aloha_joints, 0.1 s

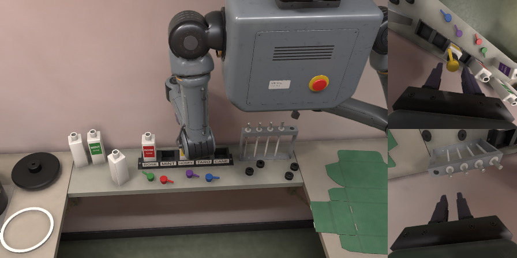R joints -15 31 -39 120 20 -68 29, 346 -165 304, 45 1 -89, 0 100 1, 24. L joints -13 -5 11 106 -38 -93 49, 342 246 266, -1 0 -100, -38 92 0, 46. Torso joints 764. Base. Camera -810 295 1336, 71 -5 -70, -7 -100 1
[-0.225, -0.081, 0.186, 1.849, -0.660, -1.632, 0.852, 0.49, -0.268, 0.536, -0.685, 2.088, 0.348, -1.187, 0.514, 0.26, 0.764, 0.000, 0.000, 0.000]

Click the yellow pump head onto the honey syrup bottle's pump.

[-0.248, -0.042, 0.123, 1.847, -0.487, -1.598, 1.103, 0.49, -0.268, 0.536, -0.684, 2.088, 0.347, -1.187, 0.514, 0.26, 0.764, 0.000, 0.000, 0.000]
